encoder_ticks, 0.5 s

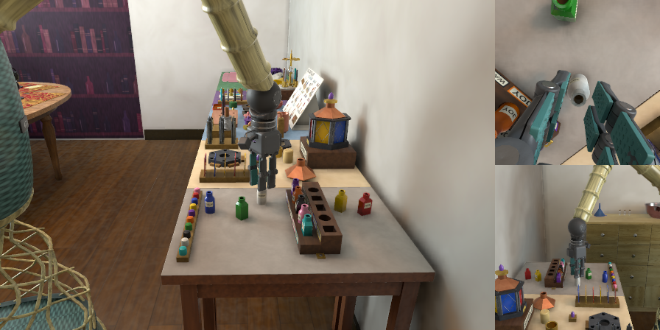R joints 130 2 18 100 -28 -35 22, 752 -81 71, 0 0 -100, -20 98 0, 29. Torso joints 460. Camera 431 -911 494, 29 87 -39, 95 -32 0
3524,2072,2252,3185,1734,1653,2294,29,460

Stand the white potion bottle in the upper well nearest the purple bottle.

3523,2072,2252,3185,1734,1653,2294,0,460
